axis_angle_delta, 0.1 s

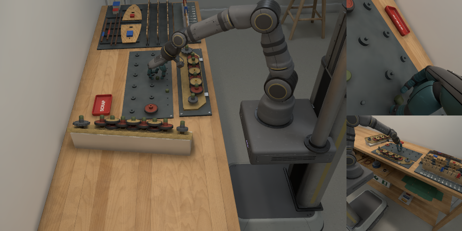R 519 -149 839, -1 -17 -99, 100 2 -1, 15, tips 13 21 105, 13 61 105, 5 36 62. Base. Camera 427 983 1673, 2 -73 -68, -100 0 -4

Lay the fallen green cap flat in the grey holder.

position: 0.0 0.1 0.1; rotation: -1.00 0.02 0.00 8.9; gripper: 0.6; thumb: 0.0 0.6 -0.1; index: 0.0 -0.6 -0.1; middle: 0.0 0.0 -0.3
base: 0.0 0.0 0.0
